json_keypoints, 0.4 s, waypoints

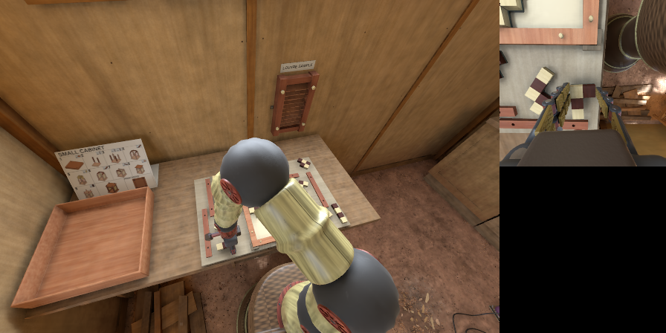R 336 213 58, 0 0 -100, -99 -13 0, 54. Base. Camera 52 182 969, 62 -12 -77, -18 -98 0
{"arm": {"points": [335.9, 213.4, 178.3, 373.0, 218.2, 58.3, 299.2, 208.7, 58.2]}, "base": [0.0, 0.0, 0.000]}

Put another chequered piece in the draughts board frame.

{"arm": {"points": [366.7, 186.2, 212.3, 399.5, 190.2, 92.4, 334.4, 182.3, 92.2]}}
